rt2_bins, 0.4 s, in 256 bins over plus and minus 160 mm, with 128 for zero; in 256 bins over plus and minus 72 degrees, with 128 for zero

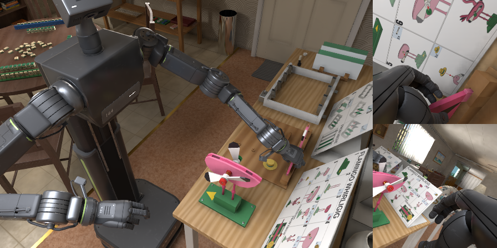R 413 -280 309, 26 41 -88, 82 38 42, 36, tips 13 15 105, 20 64 106, 5 64 105, -8 34 55, -18 32 50. L 694 290 78, 2 45 -89, -100 3 -1, 21, tips 12 -22 104, 20 -56 106, 5 -56 105, -8 -34 56, -18 -33 50. Base. Camera 733 -494 981, -41 59 -70, 84 53 -4

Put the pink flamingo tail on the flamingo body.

0 128 128 128 128 128 128 139 128 128 128 128 128 128 128 128 128 128 128 128 128 128 128 128 128 128 128 128 128 208 129 125 128 128 132 128 128 131 128 128 128 128 128 128 128 128 128 128
